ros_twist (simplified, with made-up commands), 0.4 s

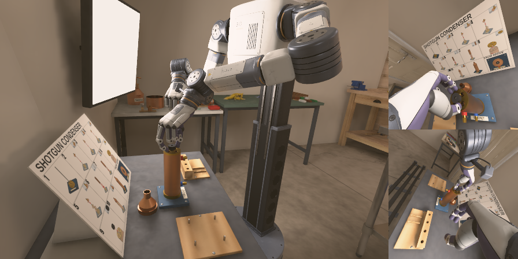R 404 -70 239, 1 0 -100, 62 79 1, 35, tips 15 21 124, 24 71 125, 7 72 125, -10 40 66, -22 39 60. L 533 117 199, -1 0 -100, -100 -10 1, 30, tips 15 -24 124, 24 -69 126, 7 -69 125, -10 -40 66, -21 -39 59. Base. Camera 815 694 464, -51 -80 -31, -85 53 3

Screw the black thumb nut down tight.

right_twist: {linear: {x: 0.000, y: 0.000, z: 0.000}, angular: {x: 0.00, y: 0.00, z: 0.00}}
right_gripper: {position: 0.035}
right_thumb: {thumb_x: 0.000, thumb_y: 0.000, thumb_z: 0.000}
right_index: {index_x: 0.000, index_y: 0.000, index_z: 0.000}
right_middle: {middle_x: 0.000, middle_y: 0.000, middle_z: 0.000}
right_ring: {ring_x: 0.000, ring_y: 0.000, ring_z: 0.000}
right_little: {little_x: 0.000, little_y: 0.000, little_z: 0.000}
left_twist: {linear: {x: -0.002, y: 0.004, z: 0.002}, angular: {x: 0.00, y: -0.01, z: 2.07}}
left_gripper: {position: 0.030}
left_thumb: {thumb_x: 0.000, thumb_y: 0.000, thumb_z: 0.000}
left_index: {index_x: 0.000, index_y: 0.000, index_z: 0.000}
left_middle: {middle_x: 0.000, middle_y: 0.000, middle_z: 0.000}
left_ring: {ring_x: 0.000, ring_y: 0.000, ring_z: 0.000}
left_little: {little_x: 0.000, little_y: 0.000, little_z: 0.000}
cmd_vel: {linear: {x: 0.000, y: 0.000}, angular: {z: 0.000}}
